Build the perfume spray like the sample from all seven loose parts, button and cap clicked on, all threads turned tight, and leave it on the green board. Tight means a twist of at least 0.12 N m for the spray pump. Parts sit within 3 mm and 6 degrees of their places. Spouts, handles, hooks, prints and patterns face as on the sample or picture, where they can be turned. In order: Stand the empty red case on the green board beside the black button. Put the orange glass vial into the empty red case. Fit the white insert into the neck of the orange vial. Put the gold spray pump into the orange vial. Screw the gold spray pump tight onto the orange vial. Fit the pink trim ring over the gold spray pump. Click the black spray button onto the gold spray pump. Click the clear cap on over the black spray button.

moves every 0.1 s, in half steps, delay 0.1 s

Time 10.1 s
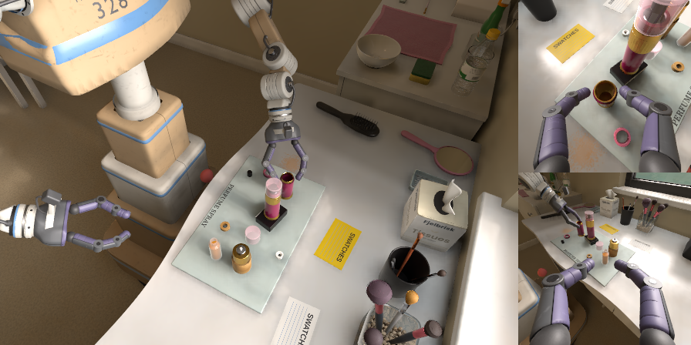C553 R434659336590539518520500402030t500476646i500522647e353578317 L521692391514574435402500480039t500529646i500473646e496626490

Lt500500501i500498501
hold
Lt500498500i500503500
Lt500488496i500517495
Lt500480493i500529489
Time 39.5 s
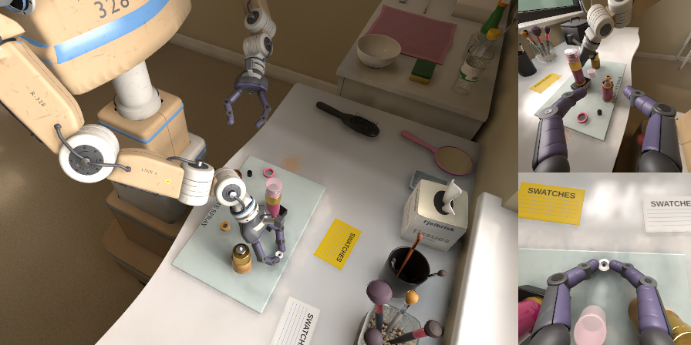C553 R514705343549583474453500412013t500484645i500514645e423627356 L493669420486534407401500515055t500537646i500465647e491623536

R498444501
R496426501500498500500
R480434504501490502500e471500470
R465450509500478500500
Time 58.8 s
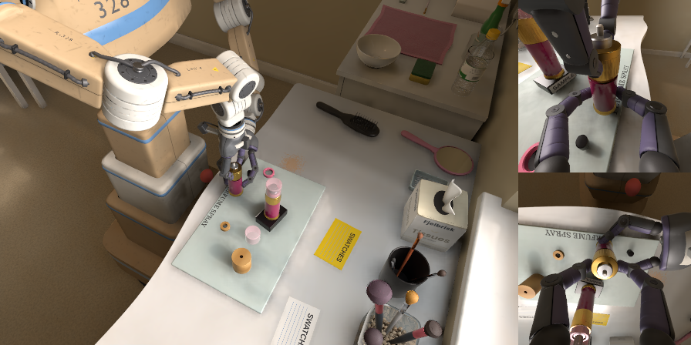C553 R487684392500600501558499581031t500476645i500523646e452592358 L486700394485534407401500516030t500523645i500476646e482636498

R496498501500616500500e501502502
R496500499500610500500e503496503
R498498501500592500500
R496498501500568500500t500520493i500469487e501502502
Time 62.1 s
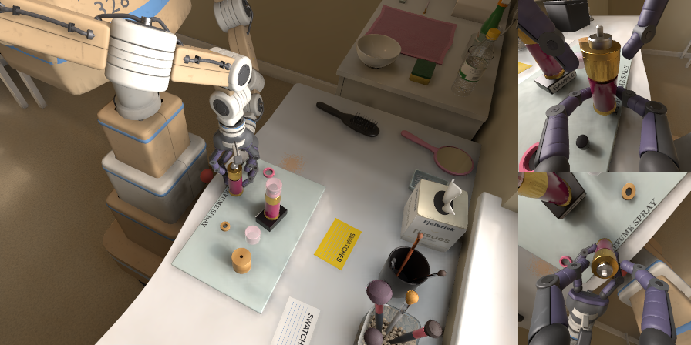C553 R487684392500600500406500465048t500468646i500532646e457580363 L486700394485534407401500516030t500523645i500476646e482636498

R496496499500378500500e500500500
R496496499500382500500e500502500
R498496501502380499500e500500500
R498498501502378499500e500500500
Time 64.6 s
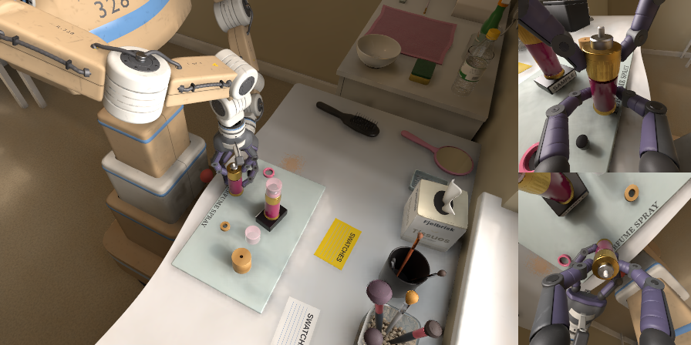C553 R487685392500600500400500499031t500477645i500525646e452592359 L486700394485534407401500516030t500523645i500476646e482636498

R498498501500610500500
R498498501498612501500e499502504
R496498501498610501500e501496504
R498498501500610500500e503496503
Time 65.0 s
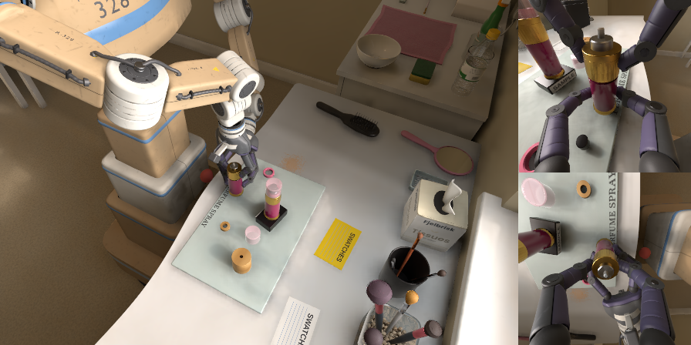C553 R487685392500600500428500570031t500477645i500525646e452593359 L486700394485534407401500516030t500523645i500476646e482636498

R496498501500610500500e500500500
R496500499500610500500e501500502
R498498501500612500500
R498498501500610500500e501502504
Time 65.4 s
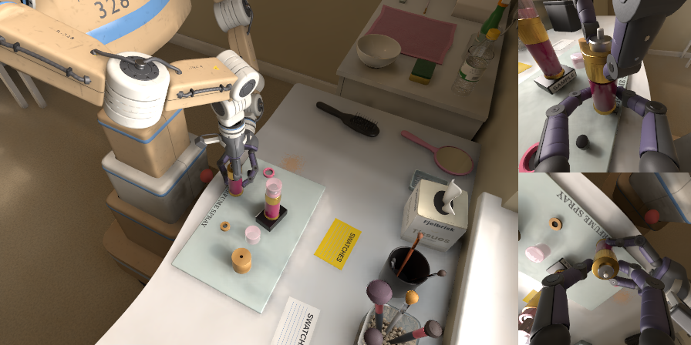C553 R487685392500600500498500600031t500477645i500525646e452593359 L486700394485534407401500516030t500523645i500476646e482635498

R496500501500610500500e503496503
R498498501499612498500
R498498501500610500500e501502502
R497500499500608500500e501500504
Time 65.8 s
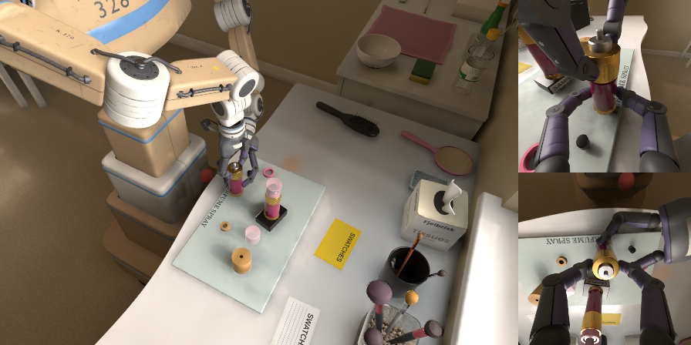C553 R487685392500600500570500572031t500477645i500525646e452593359 L487700394485534407401500516030t500522645i500476646e482636498

R497498499500606500500e503496503
R497498499500590500500
R498498501500564500500t500521492i500469488e503498503 L498496501500500500500
R498498501500538500500t500507498i500489497
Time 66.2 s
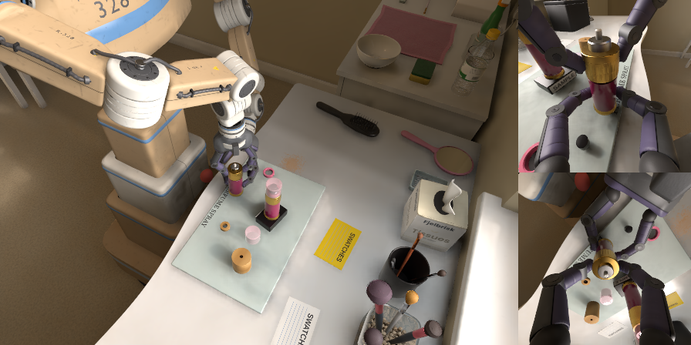C553 R487685392500600500599500512031t500477645i500525646e452593359 L486700394485534407401500516030t500522645i500476646e482636498

Rt500499500i500501500
Rt500497500i500503500
Rt500496500i500505500
Rt500493500i500506500
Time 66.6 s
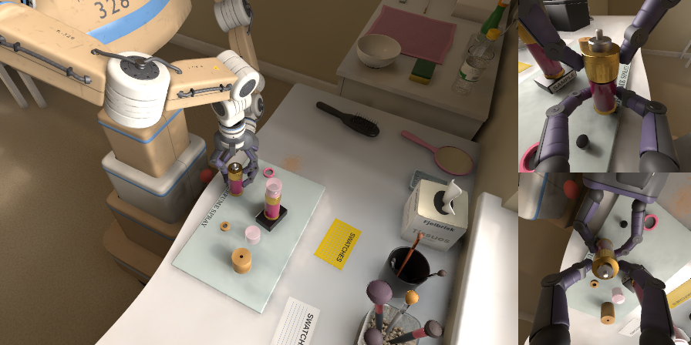C553 R487685392500600500600500501037t500474646i500527646e452593359 L487700394485534407401500516030t500522645i500476646e482636498

Rt500493500
Rt500496500i500502500
hold
R496496501
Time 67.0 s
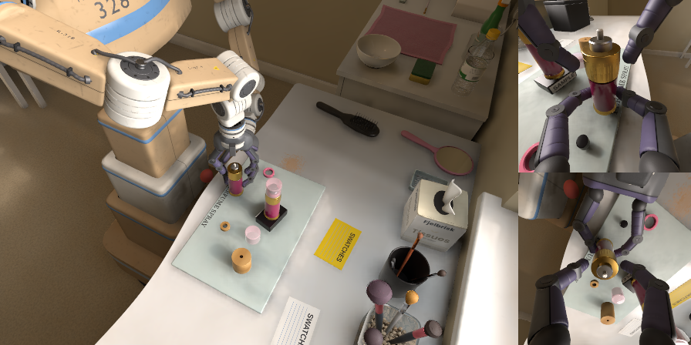C553 R487685392500600500600500502048t500467646i500532646e452593359 L487700394485534407401500516030t500523645i500476646e482636498

R496496501500496500500
R497496499500476500500
R497496499500450500500
R498496501500420500500
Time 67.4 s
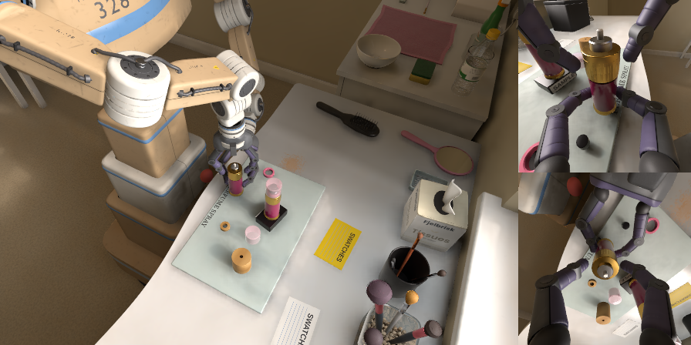C553 R487685392500600500598500519048t500467646i500532646e453592359 L487700394485534407401500516030t500523645i500476646e482636498

R498496501500396500500e511472509
R498496501500384500500
R497496499500380500500
R496498501502382499500
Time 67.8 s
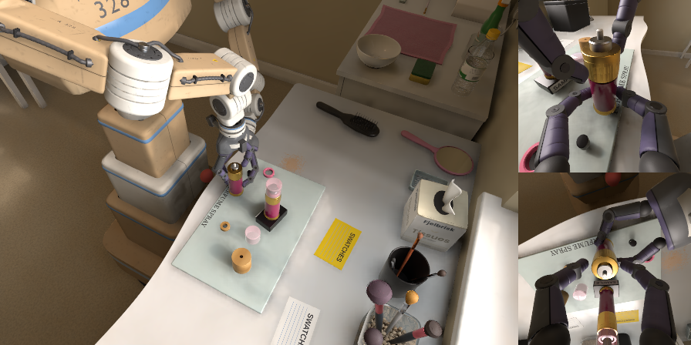C553 R487685392500600500556501583048t500467646i500532646e455586361 L487700394485534407401500516030t500523645i500476646e482636498

R498498501502382499500e509468510
R497498499500382500500
R497496499500382500500
R496496501500380500500e501494504
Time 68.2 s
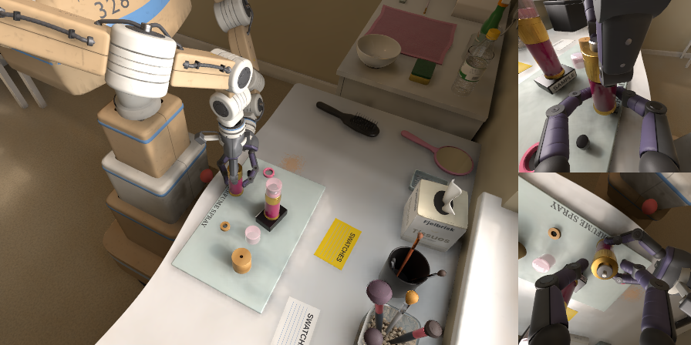C553 R487685392500600500475500597048t500467646i500532646e457580363 L487700394485534407401500516030t500523645i500476646e482636498

R497496499500382500500e501502502
R496498499500380500500e501504502
R498498501500380500500e498500501
R498498501500380500500e498500501
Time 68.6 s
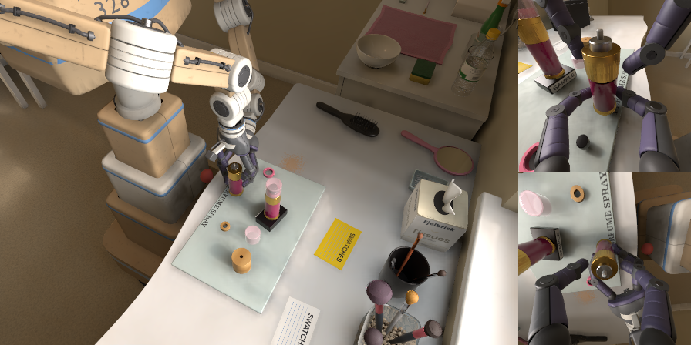C553 R487685392500600500411500545048t500467646i500532646e457580363 L487700394485534407401500516030t500523645i500476646e482636498

R498498501500382500500e498502501
R498496501502380499500
R497498499502382499500e499498498
R497496499499380498500e499502498
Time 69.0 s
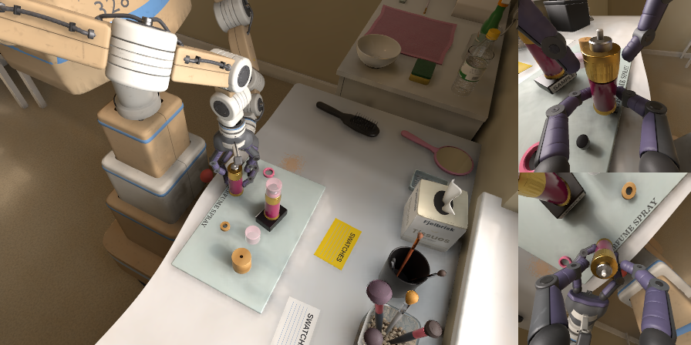C553 R487685392500600500406500465048t500467646i500532646e457579363 L487700394485534407401500516030t500523645i500476646e482635498

R496498499499378498500e499508498
R496498501500378500500e501502504
R498498501500378500500e501500504
R498496501500380500500e501500504
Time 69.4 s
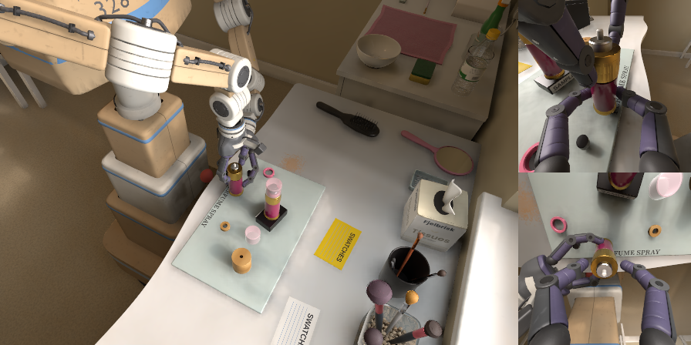C553 R487685392500600500466500406048t500467646i500532646e457580363 L487700394485534407401500516030t500523645i500476646e482636498

R497496499500386500500t500504500i500496500e500502500
R497498499500404500500
R497498499500428500500t500504500
R496496501500462500500t500504500i500496500
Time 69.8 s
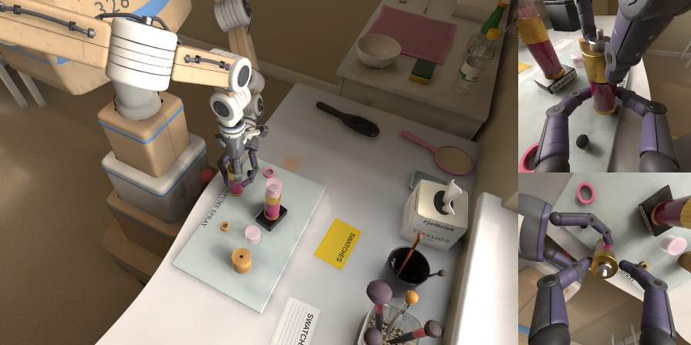C553 R487685392500600500533500406041t500471646i500529646e457579364 L487700394485534407401500516030t500523645i500476646e482636498

R498496501500486500500t500504500i500496500
R498498501t500504500
Rt500499500i500501500
R496498499500504500500t500510497i500486496
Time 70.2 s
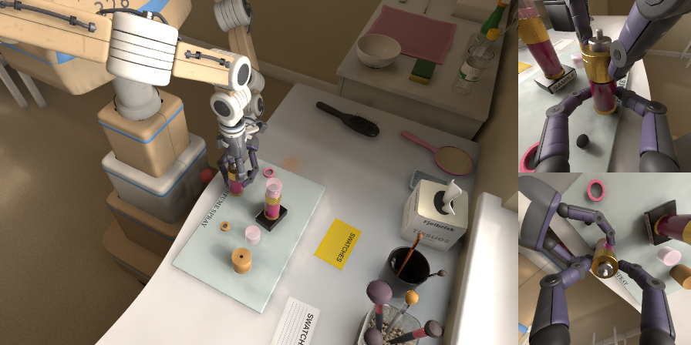C553 R487685392500600500539500408037t500474646i500527646e457578364 L487700394485534407401500516030t500522645i500476646e482636498

R497500499500522500500t500520493i500471489
R498502501500546500500t500528488i500461481
R498500501499574498500i500463482
R497500499499594498500t500527488i500462482
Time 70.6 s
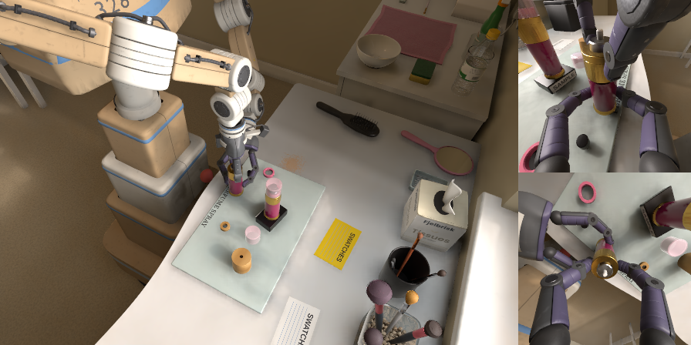C553 R487685392500600500510500400032t500476645i500524645e457581363 L487700394485534407401500516030t500522645i500476646e482636498

R497500499500606500500t500527489
R497498499500610500500
R497498499500610500500
R497500499500608500500
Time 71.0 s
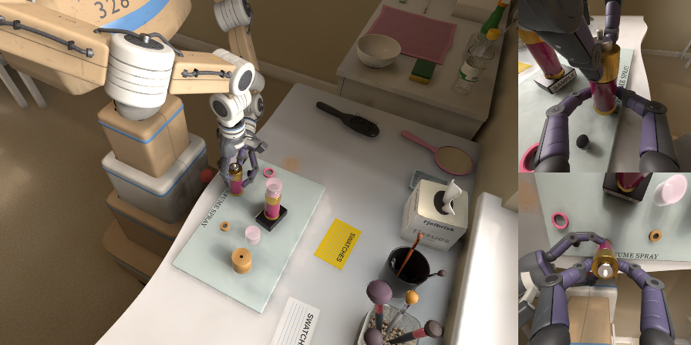C553 R487685392500600500439500421032t500476645i500524645e455586360 L487700394485534407401500516030t500522645i500476646e482636498

R496500501500610500500
R496500501500608500500
R497500499500610500500
R497500499498610501500
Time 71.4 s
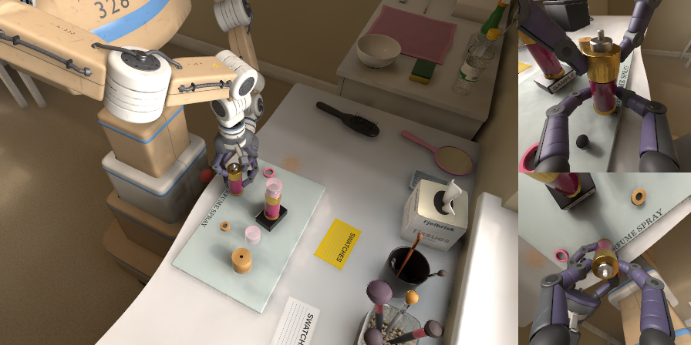C553 R487685392500600501401500487032t500476645i500524645e453591359 L486700394485534407401500516030t500523645i500476646e482636498

R498500501498608501500e495514504
R496500501499608498500e499506503
R496500501499610498500e501500502
R496500499500610500500
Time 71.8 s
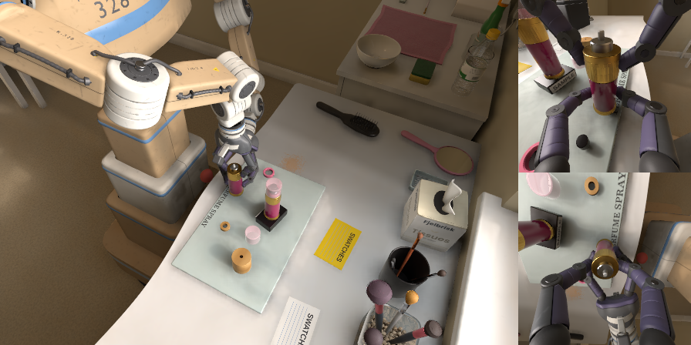C553 R487686392500600500420500560032t500476645i500524645e452593359 L486700394485534407401500516030t500523645i500476646e482635498

R497498499500608500500e501502504
R496498499500608500500e503496503
R496500501500608500500e504496505
R496500501500606500500
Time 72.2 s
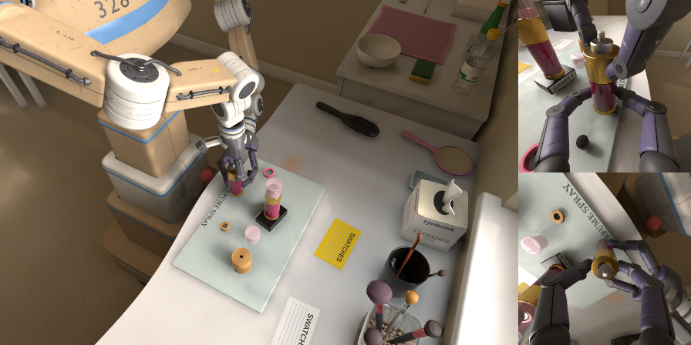C553 R487686392500600500485500599031t500476645i500524645e452593359 L486700394485534407401500516030t500523645i500476646e482635498

R496498501500586500500e501504504
R496498499500566500500e503496503
R498498501500548500500
R498498501500540500500
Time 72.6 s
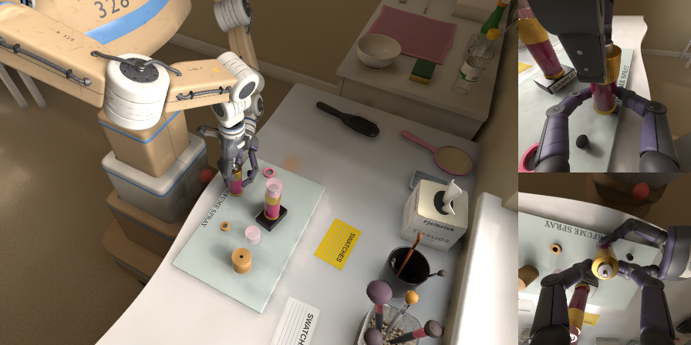C553 R487686392500600500535500594031t500476645i500524645e452593359 L487700394485534407401500516030t500523645i500476646e482635498

R496500501500534500500
R496500499500534500500e503498501
R496498501500534500500t500523491i500465484
R498498501500534500500t500526489i500462481
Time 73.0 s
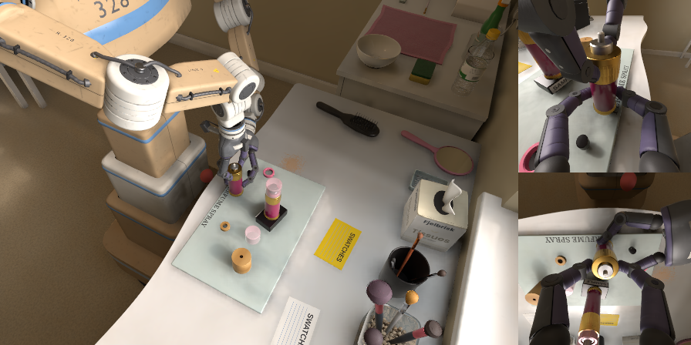C553 R487686392500600500557500582032t500476645i500524645e452594359 L486700394485534407401500516030t500523645i500476646e482636498

R498498501500534500500
R497498499500534500500e501500502
R496498499500534500500t500524491i500465484
R496498501500534500500t500525490i500463483e503492503
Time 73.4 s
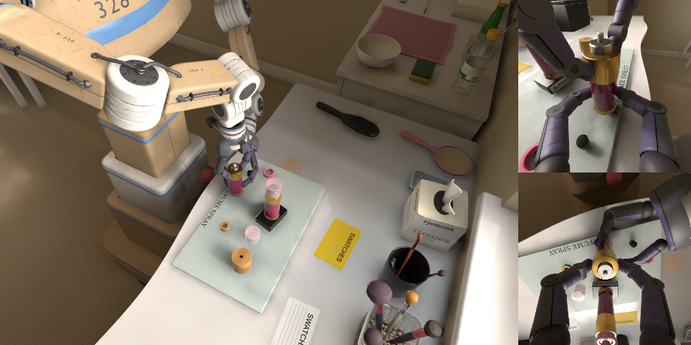C553 R487686392500600500575500566031t500476645i500524645e452594359 L487700394485534407401500516030t500523645i500476646e482636498

R496498501500534500500t500526489i500462481
R498498501500532500500
R497498499500526500500 Lt500474489i500540479
R497498499500518500500
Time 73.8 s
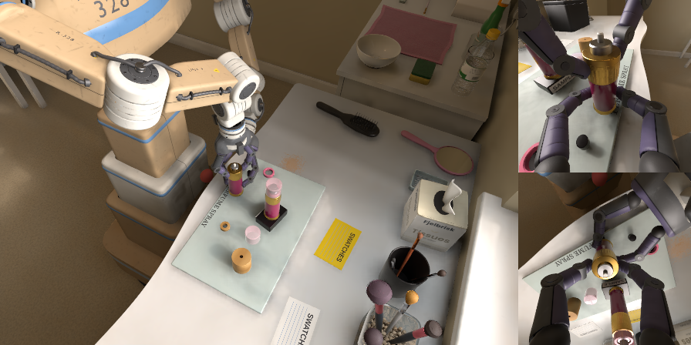C553 R487686392500600500588500548031t500476645i500524645e452594359 L486700394485534407401500516030t500522645i500476646e482635498

R496498501500514500500
R496498501500512500500
R498498501500498500500 L498496501500500500500
R497498499
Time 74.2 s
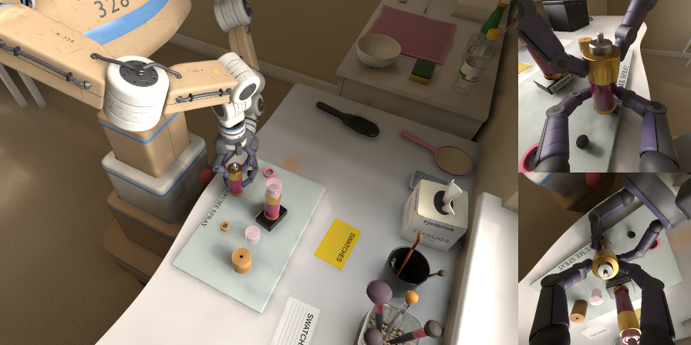C553 R487686392500600500590500544031t500476645i500524645e452595360 L486700394484534407401500517030t500522645i500476646e482635498

hold
hold
R498496501500502500500
Rt500522491i500467485 Lt500478491i500536483
Rt500510497i500485496 Lt500490497i500516495
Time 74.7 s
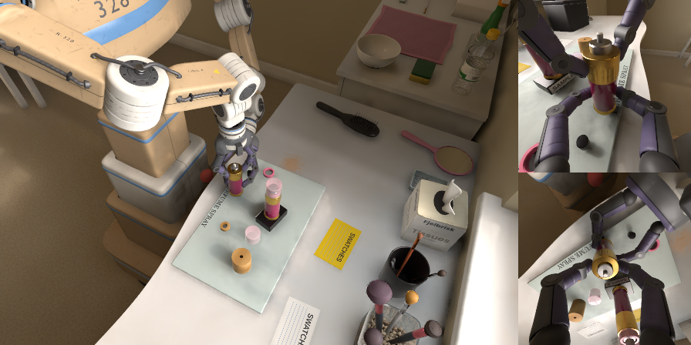C553 R487686392500600500589500545031t500476645i500524645e452594360 L486700394484534407401500517030t500522645i500476646e482635498

Rt500499500i500501500 Lt500501500i500499500
Rt500497500i500503500e503492501 Lt500503500i500497500
Rt500496500i500504500 Lt500505500i500496500
Rt500493500i500506500 Lt500512500i500489500
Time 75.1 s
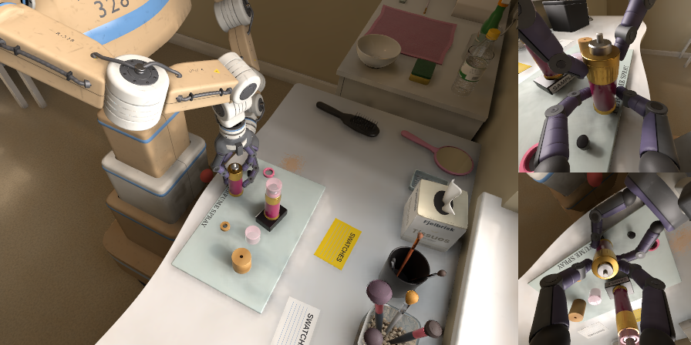C553 R487686392499600500589500545037t500474645i500527646e452593360 L487700394484534407401500516035t500525646i500473647e482635498

Rt500493501i500506501 Lt500512500i500490500
Lt500508500i500493500
hold
hold
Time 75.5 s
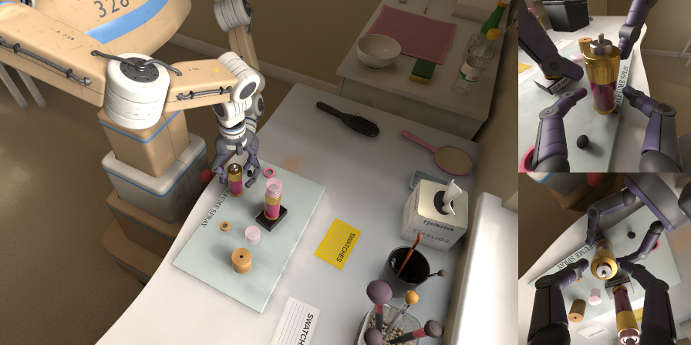C553 R487686392500600500590500545050t500466646i500533647e452593360 L487700394485534407401500516056t500536646i500464647e482635498

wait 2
R496496499 L498496501
L499492509
R498494501e505490503 L501488521
R498484501 L504484537
R498470501 L506478551t500497501i500504500
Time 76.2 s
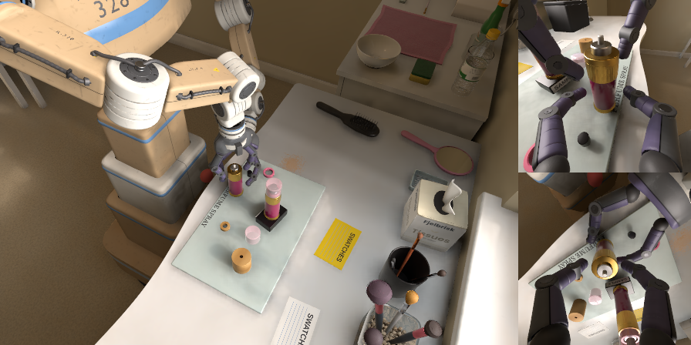C553 R487685392500600500590500545050t500466646i500533647e453592359 L487699397485534407401500516056t500536646i500464647e483635503

R498454501e508466491 L521480552506496498500t500495501i500505500
R497442499500502500500e511448490 L538484544516490497500i500505500
R499448485509520503500e501452470 L557490532523486499500t500497499i500504499
R502464468521544508500e485476448 L570496519527482498500t500489497i500516496
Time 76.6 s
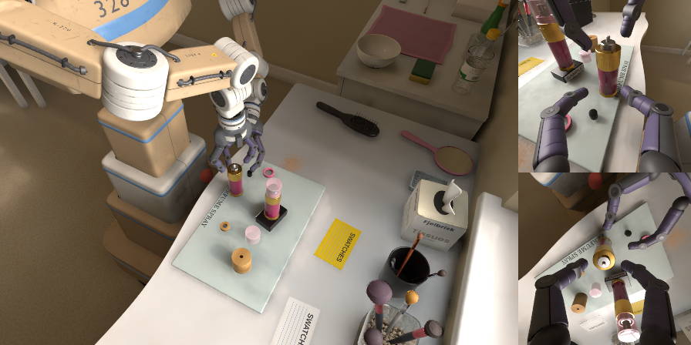C553 R487676392500600500590500543050t500466646i500533647e454584356 L493696406489541410401500512047t500532646i500468647e486633514

R503480451532562508500 L573504510529482499500t500499500i500501500
R504490442536570507500 L567510505527484499500
R503498438539574502500 L547514501519488500500
R501504439539574496500 L523514501510492499500
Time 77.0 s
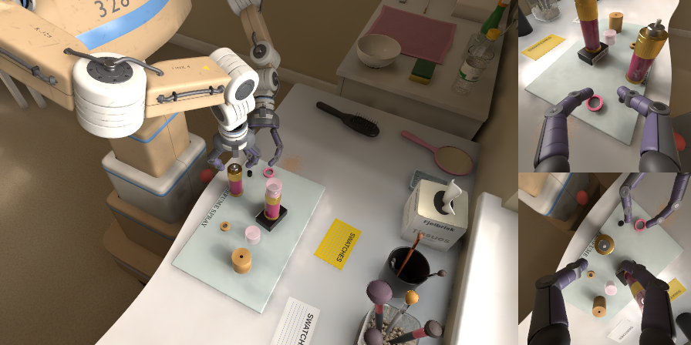C553 R488672383500597523600500501050t500466646i500533647e443586339 L508698409500557418400499500041t500529646i500472646e491631513

R499506439537574490500 L507508502506496498500
R500508443535572486500
R501512447532572483500 L498498501
R501514453528564482500
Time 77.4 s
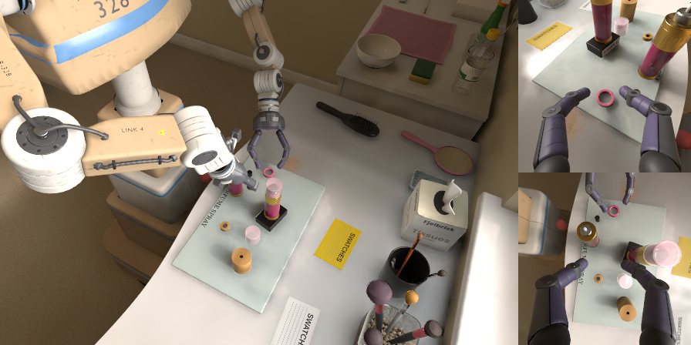C553 R489674371524588541587500450050t500466646i500533647e422596323 L510700409502560420400500497044t500530646i500470647e491631512

R499512465520550485500
R498510480513532487500 L498498501
R500506494506516492500
hold
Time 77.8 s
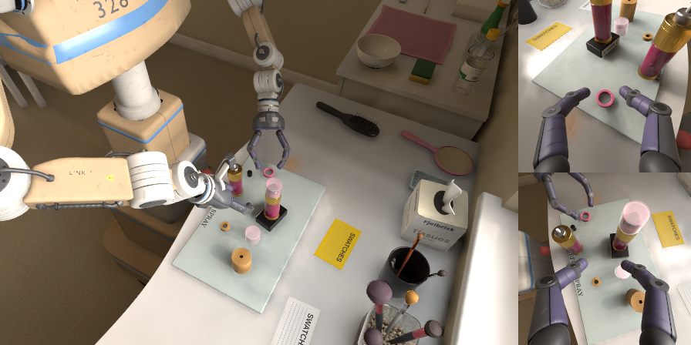C553 R490677364545579541567501426050t500466646i500533647e409602320 L510700409502560420400500497044t500530646i500470647e491631511

hold
hold
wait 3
R497496505
hold
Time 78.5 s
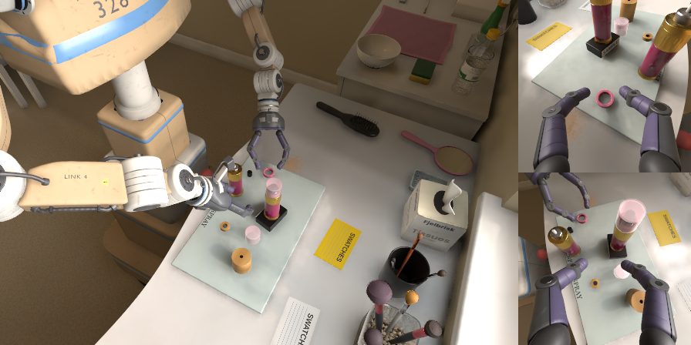C553 R490677364546579541566500425050t500466646i500533647e408602320 L510700409502560420400500497044t500530646i500470647e491631511

R499498504
hold
hold
hold
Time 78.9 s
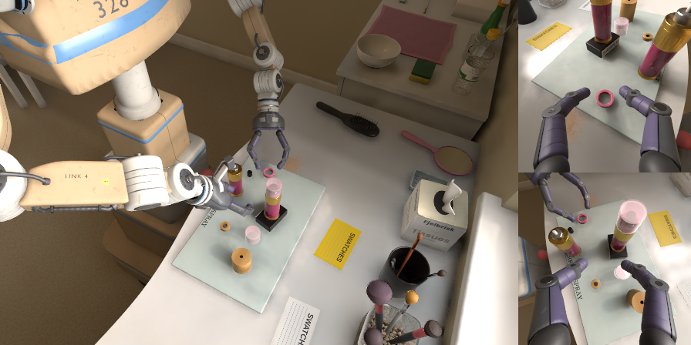C553 R490677365546579541566500425050t500466646i500533647e409602320 L510700409502560420400500497044t500530646i500470647e491631511

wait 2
L499506503
L499514503
L499518503
L499518503t500496500i500504500
L499518503t500496499i500505499
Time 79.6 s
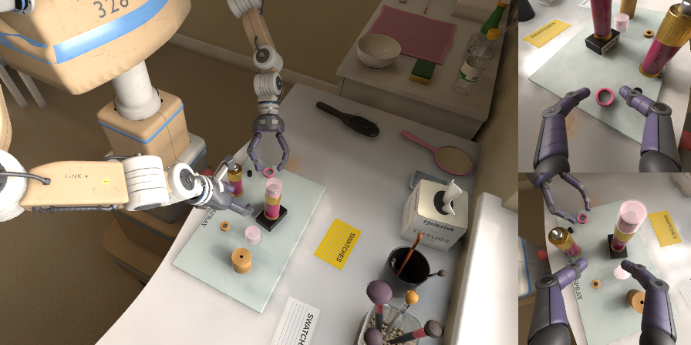C553 R490677365546579541566500425050t500466646i500533647e409602320 L510703409502560420400500497044t500530646i500470647e490632509

L498516501t500497500i500503500
Lt500497499i500504499
L499500503t500501500i500499500
Lt500500501i500500501
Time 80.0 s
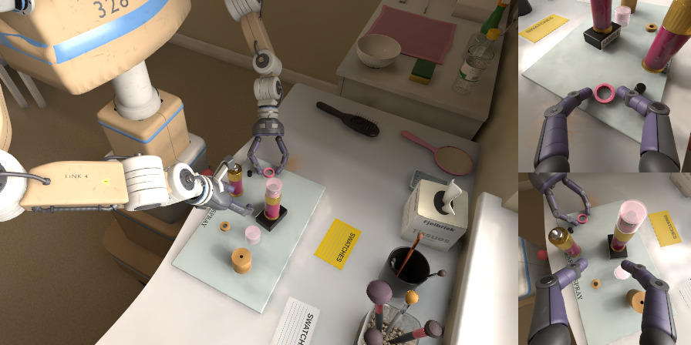C553 R490677365546579541566500425050t500466646i500533647e409602320 L510706409502560420400500497035t500527646i500474646e489632508

L499498503t500496501i500504501
Li500504500
Lt500494500i500505500
Lt500493500i500506500
R499496503 Lt500497499i500503499
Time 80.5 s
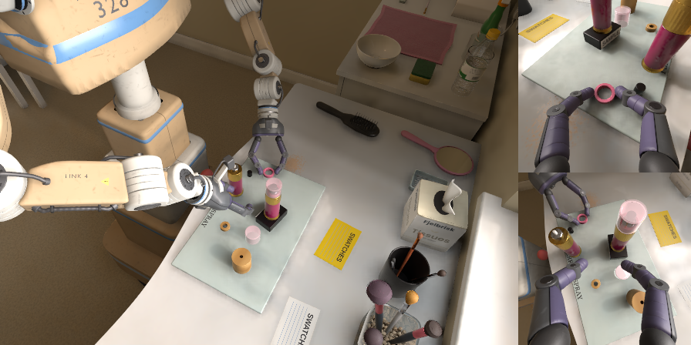C553 R490677365546579541566500425050t500466646i500533647e409602320 L510706409502560420400500498030t500523647i500477647e489632508

Lt500494497i500508497
Lt500491496i500514495
hold
L499490503t500494498i500509497
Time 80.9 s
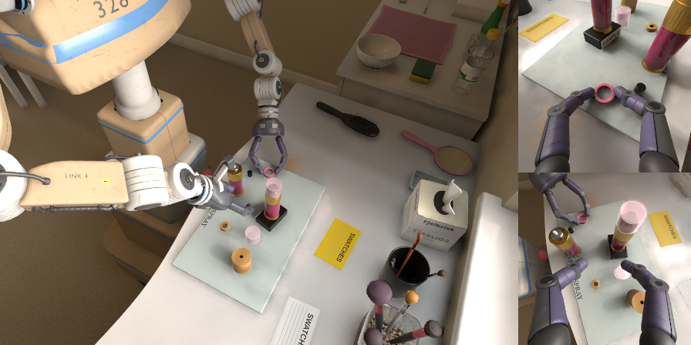C553 R490677365546579541566500425050t500466646i500533647e409602320 L510706409502560420400500497027t500522646i500478646e489632508

L499476503t500496499i500505499
L498450501
L500420500e523482537
L492400494i500506498e527478537
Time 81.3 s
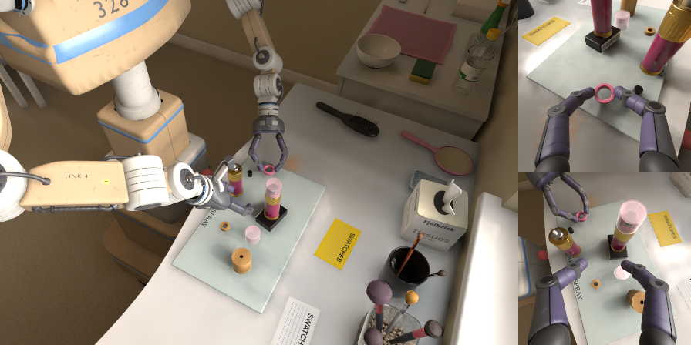C553 R490677365546579541566500425050t500466646i500533647e409602320 L510699409502560420400500497028t500522646i500477647e491630513

L477396487t500495499i500508498
L455404473t500494498i500509497
L434418459t500493498i500510497
L420440448t500494498i500509497
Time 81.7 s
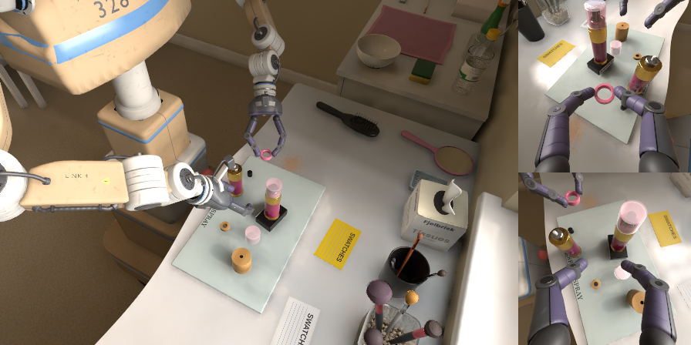C553 R490677365546579541566500425050t500466646i500533647e409602320 L504680405502561420400500497028t500522646i500478646e493629516

L417462445t500496499i500506498
L428482454
L450500470
L474506485
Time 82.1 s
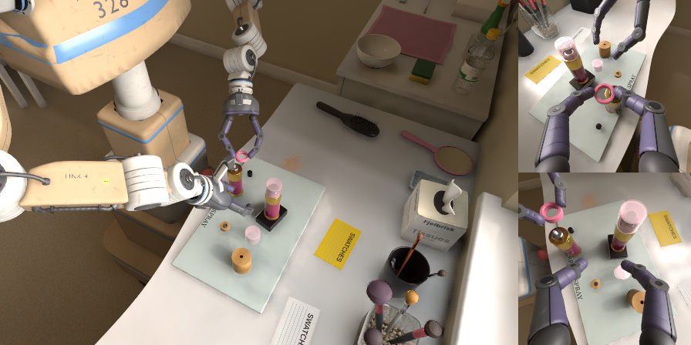C553 R490677365546579541566500425050t500466646i500533647e409602320 L488673395502560420400500497028t500522646i500478646e488633508

hold
hold
hold
hold
